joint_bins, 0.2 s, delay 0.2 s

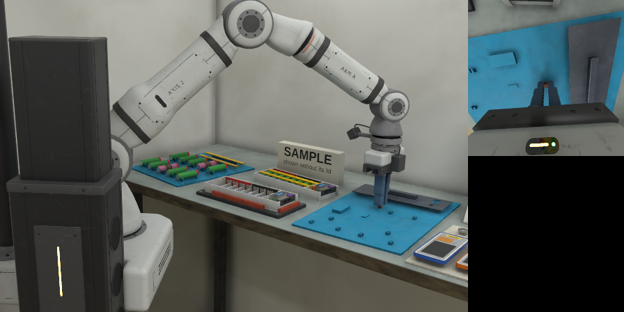R joints 75 42 82 0 57 -128, 217 -603 846, 0 1 -100, 80 -60 -1, 9. Torso joints 400. Camera -1035 -352 1257, 97 7 -25, 8 -100 1

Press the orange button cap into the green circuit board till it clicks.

128 127 128 128 129 128 0 128
